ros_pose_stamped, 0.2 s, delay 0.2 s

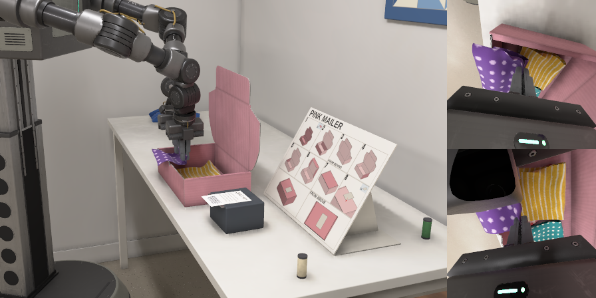R 563 -106 873, -6 17 -98, 85 53 4, 3. L 522 -41 872, 12 -13 -98, 85 53 4, 3. Base. Camera 1065 -1737 1412, -21 93 -29, 97 23 1
right_pose: {position: {x: 0.5627, y: -0.1057, z: 0.8730}, orientation: {x: -0.481, y: -0.872, z: -0.058, w: 0.069}}
right_gripper: {position: 0.0032}
left_pose: {position: {x: 0.5217, y: -0.0414, z: 0.8722}, orientation: {x: 0.483, y: 0.871, z: -0.026, w: 0.084}}
left_gripper: {position: 0.0027}
base: {forward: 0.0000, left: 0.0000, turn_left: 0.000}

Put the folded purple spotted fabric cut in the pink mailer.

right_pose: {position: {x: 0.5871, y: -0.0904, z: 0.8566}, orientation: {x: -0.479, y: -0.872, z: -0.078, w: 0.058}}
right_gripper: {position: 0.0055}
left_pose: {position: {x: 0.5451, y: -0.0260, z: 0.8553}, orientation: {x: 0.485, y: 0.869, z: -0.011, w: 0.096}}
left_gripper: {position: 0.0005}
